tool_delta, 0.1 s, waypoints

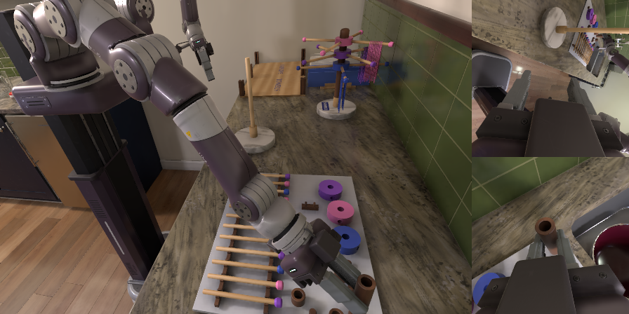R 145 435 217, 67 56 -49, -59 0 -81, 24. L -137 304 1033, 28 64 -71, 3 -75 -67, 66. Base. Camera 508, -6 57 82, 99 11 0

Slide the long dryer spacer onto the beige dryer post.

R519494479499500501490 L500500500 B500500500
